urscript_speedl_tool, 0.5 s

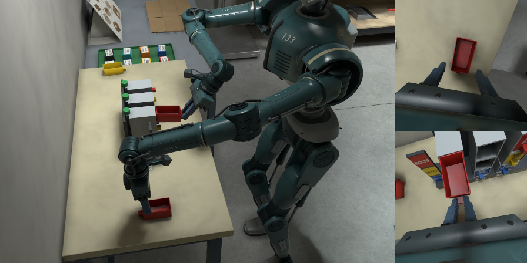R -44 864 1056, -60 79 -11, -18 0 98, 15. L -151 928 728, 11 99 0, 16 -2 -99, 71. Base. Camera 1875, 0 67 74, 100 0 0

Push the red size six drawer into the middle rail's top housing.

speedl(in_tool([0.005, 0.001, 0.008, 0.00, -0.10, 0.00]), a=5) # right
rq_move(239) # right
speedl(in_tool([0.000, 0.000, 0.000, 0.00, 0.00, 0.00]), a=5) # left
rq_move(91) # left
set_base([0.000, 0.000, 0.000])
